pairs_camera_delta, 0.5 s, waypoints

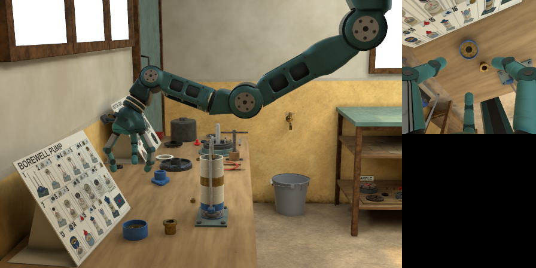R -192 85 1373, 2 98 20, 87 -11 48, 88, tips 0 -52 152, 45 26 152, -45 26 153. Base. Camera 565, -2 -98 -20

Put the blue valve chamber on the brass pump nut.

position x=+3 y=+136 z=+27 grip=+1 thumb thumb_x=+0 thumb_y=+0 thumb_z=+0 index index_x=+1 index_y=+0 index_z=+0 middle middle_x=+0 middle_y=+1 middle_z=+0 | base forward=+0 left=+0 turn_left=+0.0
